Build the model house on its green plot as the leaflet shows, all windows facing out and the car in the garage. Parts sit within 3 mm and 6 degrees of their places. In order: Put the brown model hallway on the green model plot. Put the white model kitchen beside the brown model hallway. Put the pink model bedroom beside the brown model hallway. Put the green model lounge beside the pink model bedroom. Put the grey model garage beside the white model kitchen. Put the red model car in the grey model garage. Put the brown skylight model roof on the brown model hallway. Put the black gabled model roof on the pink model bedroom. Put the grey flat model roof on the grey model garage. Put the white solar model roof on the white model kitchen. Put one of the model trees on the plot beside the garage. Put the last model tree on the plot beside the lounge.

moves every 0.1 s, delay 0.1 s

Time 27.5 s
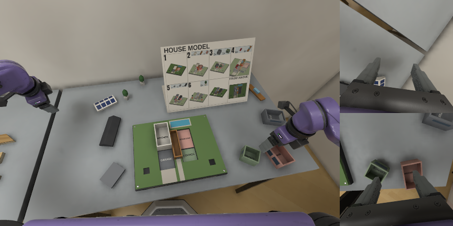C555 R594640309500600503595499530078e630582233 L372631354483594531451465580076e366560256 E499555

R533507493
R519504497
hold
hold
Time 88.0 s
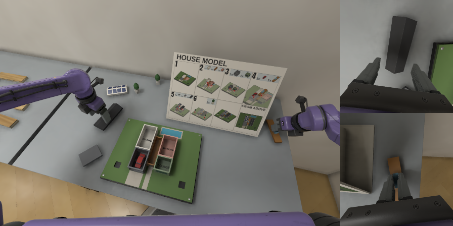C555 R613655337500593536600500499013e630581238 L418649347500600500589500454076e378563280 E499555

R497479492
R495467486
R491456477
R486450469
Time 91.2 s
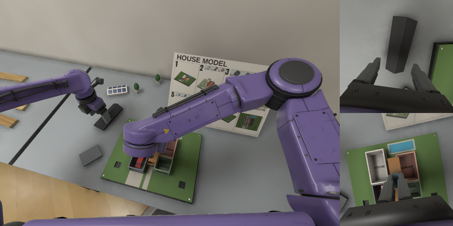C555 R483636310509593534597500476013e557563311 L419649347500600500589500454076e379563281 E499555

hold
R500506500
hold
hold
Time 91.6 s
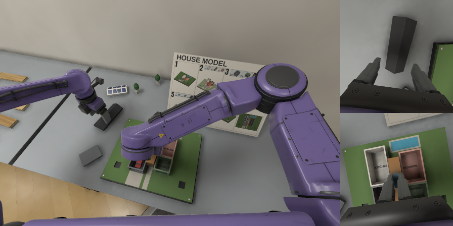C555 R482642310509593535597500475013e554566311 L418649347500600500589500454076e378563281 E499555

hold
R501501501
R501503501500499500500
R500504501
R500504500
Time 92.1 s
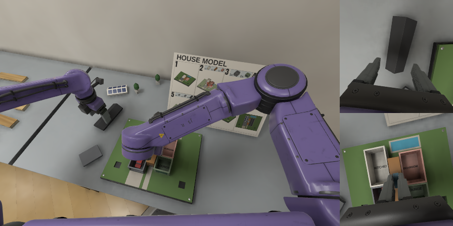C555 R482642311509593535597500476013e555567311 L418649347500600500589500454076e378563281 E499555

R500505500
R500505499
hold
R500502500
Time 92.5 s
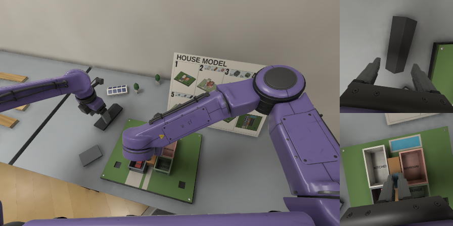C555 R482644311509593535597500476013e554568312 L418649347500600500589500454076e378563281 E499555

hold
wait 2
R501501500 L500505500
L500510500
R500502500 L500520499
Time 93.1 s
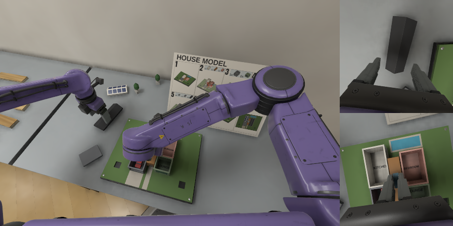C555 R482644311509593535597500476013e554568312 L418650347500600500589500454076e378563281 E499555

L500526499
L500526499
R500501500 L500521499
L500512499
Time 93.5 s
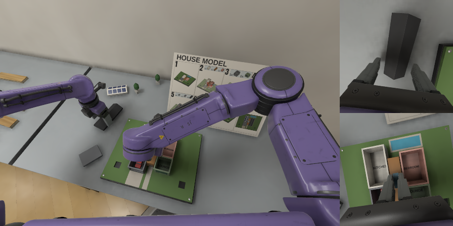C555 R482645311509593535597500476013e554568312 L418657347500600500589500454076e379565282 E499555

L500506499
hold
R500500500500500501510 L500500500500500500474
R500500500500500500509 L500500500
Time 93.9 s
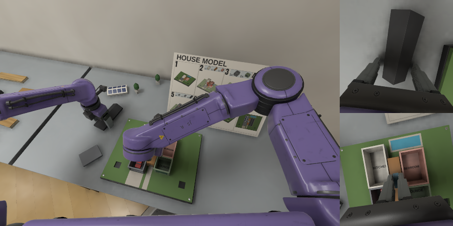C555 R482645311509593535597500476013e554568312 L418660347500600500589500454076e380566283 E499555

hold
hold
hold
R501496499 L501497500
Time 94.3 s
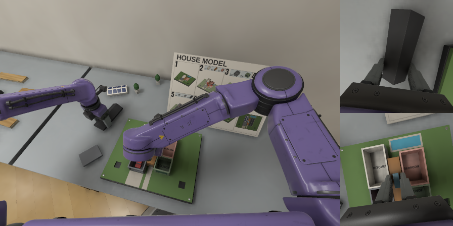C555 R482645311509593535597500476022e554568312 L418660347500600500589500454057e380566283 E499555

R501491500 L501493499500498500490
R502480500500500501500 L504486498500495500500e497497496
R504470501500500501540 L508480497501491500500
R507457502500500502540 L513475495501485499500
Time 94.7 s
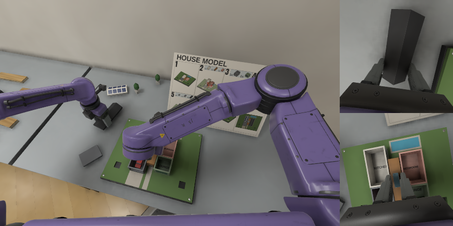C555 R482641311508593535597500476022e555567311 L419658346500600500590500457057e380566282 E499555

R512448503499500502540 L516473493501480500500
R516441504498500503526 L518472492501477499500
R520438505498499503500 L519473492501476500500
R524437506498499505500 L520475492502476499500
